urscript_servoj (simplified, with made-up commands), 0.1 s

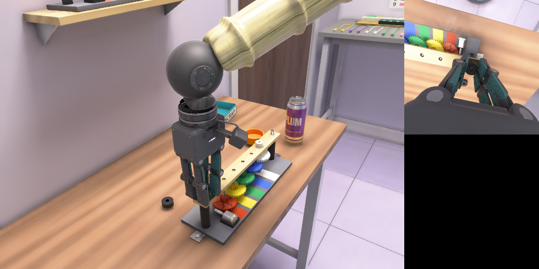R joints 140 5 55 98 -39 -65 60, 637 160 109, 0 0 -100, -8 100 0, 22. Torso joints 399. Camera 294 456 488, 65 -57 -50, -69 -72 -6
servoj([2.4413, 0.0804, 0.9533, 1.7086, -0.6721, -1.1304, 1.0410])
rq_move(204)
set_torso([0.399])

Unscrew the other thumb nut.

servoj([2.3647, 0.1334, 1.0473, 1.7120, -0.7823, -1.1940, 0.6403])
rq_move(255)
